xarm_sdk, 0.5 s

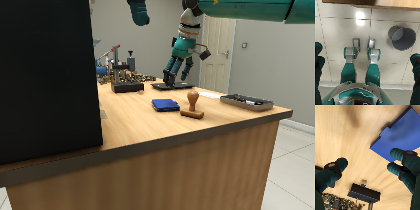R 660 -335 90, 41 -4 -91, -38 90 -22, 61, tips 0 -39 145, 12 42 148, -12 38 146. L 370 -31 210, 0 0 -100, 0 -100 0, 126, tips 0 75 145, 12 -74 147, -12 -74 147. Camera 174 -39 157, 88 -40 -27, -41 -91 0
right.set_servo_cartesian([659.6, -335.3, 89.7, -166.5, 20.6, -151.9])
right.set_gripper_position(413)
right.move_thumb(0.0, -38.7, 145.2)
right.move_index(11.5, 41.5, 147.9)
right.move_middle(-11.5, 37.9, 146.2)
left.set_servo_cartesian([370.5, -31.2, 210.1, -180.0, 0.0, 0.1])
left.set_gripper_position(850)
left.move_thumb(0.0, 75.1, 145.5)
left.move_index(11.5, -74.1, 146.5)
left.move_middle(-11.5, -74.1, 146.5)

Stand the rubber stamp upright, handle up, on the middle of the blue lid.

right.set_servo_cartesian([555.6, -325.1, 120.2, -175.9, 24.3, -164.7])
right.set_gripper_position(405)
right.move_thumb(0.0, -39.1, 145.5)
right.move_index(11.5, 38.6, 147.1)
right.move_middle(-11.5, 38.1, 146.2)
left.set_servo_cartesian([370.5, -31.4, 209.8, -180.0, 0.0, 0.1])
